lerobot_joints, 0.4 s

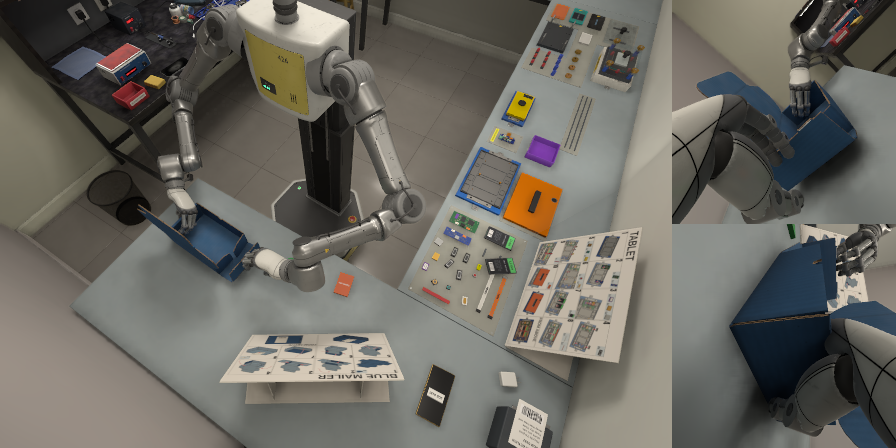R joints 17 42 -49 108 34 -25 -44, 603 -134 20, 70 8 -71, 2 99 14, 6, tips 17 41 133, 24 63 134, 7 64 136, -11 67 131. L joints 19 52 -20 103 107 -59 -71, 571 238 109, 22 -41 -89, -3 90 -43, 35, tips 14 -25 134, 25 -76 135, 6 -77 135, -11 -77 131. Torso joints 809. Base. Camera 753 657 1092, -40 -28 -87, -57 82 0
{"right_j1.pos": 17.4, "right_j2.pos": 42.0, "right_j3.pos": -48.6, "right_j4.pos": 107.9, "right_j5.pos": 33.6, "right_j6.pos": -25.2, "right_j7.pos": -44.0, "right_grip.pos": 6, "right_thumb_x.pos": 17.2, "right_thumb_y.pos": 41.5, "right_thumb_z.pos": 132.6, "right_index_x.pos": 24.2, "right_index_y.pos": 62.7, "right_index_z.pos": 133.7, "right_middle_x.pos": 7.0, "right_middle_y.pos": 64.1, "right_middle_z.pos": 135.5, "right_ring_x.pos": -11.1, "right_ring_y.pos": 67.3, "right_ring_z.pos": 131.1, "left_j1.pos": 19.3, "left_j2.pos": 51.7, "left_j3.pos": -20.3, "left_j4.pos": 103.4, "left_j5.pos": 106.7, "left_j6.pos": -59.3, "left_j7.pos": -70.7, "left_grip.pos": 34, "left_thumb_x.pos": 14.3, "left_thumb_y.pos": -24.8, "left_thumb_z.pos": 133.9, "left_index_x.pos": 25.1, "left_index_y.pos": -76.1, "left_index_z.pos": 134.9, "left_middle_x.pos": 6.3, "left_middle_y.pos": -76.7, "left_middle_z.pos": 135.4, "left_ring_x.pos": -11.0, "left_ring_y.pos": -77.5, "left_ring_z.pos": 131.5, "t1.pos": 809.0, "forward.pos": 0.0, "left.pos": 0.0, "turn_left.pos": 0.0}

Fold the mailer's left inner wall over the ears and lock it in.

{"right_j1.pos": 15.2, "right_j2.pos": 40.2, "right_j3.pos": -48.2, "right_j4.pos": 104.7, "right_j5.pos": 30.2, "right_j6.pos": -20.2, "right_j7.pos": -47.3, "right_grip.pos": 0, "right_thumb_x.pos": 17.3, "right_thumb_y.pos": 48.7, "right_thumb_z.pos": 130.3, "right_index_x.pos": 23.8, "right_index_y.pos": 61.4, "right_index_z.pos": 133.7, "right_middle_x.pos": 6.5, "right_middle_y.pos": 58.7, "right_middle_z.pos": 133.4, "right_ring_x.pos": -11.1, "right_ring_y.pos": 66.0, "right_ring_z.pos": 131.3, "left_j1.pos": 19.7, "left_j2.pos": 48.9, "left_j3.pos": -22.6, "left_j4.pos": 99.9, "left_j5.pos": 105.3, "left_j6.pos": -59.1, "left_j7.pos": -70.8, "left_grip.pos": 34, "left_thumb_x.pos": 14.1, "left_thumb_y.pos": -24.5, "left_thumb_z.pos": 133.9, "left_index_x.pos": 25.1, "left_index_y.pos": -76.1, "left_index_z.pos": 134.9, "left_middle_x.pos": 6.5, "left_middle_y.pos": -76.1, "left_middle_z.pos": 135.4, "left_ring_x.pos": -11.0, "left_ring_y.pos": -77.5, "left_ring_z.pos": 131.4, "t1.pos": 807.6, "forward.pos": 0.0, "left.pos": 0.0, "turn_left.pos": 0.0}
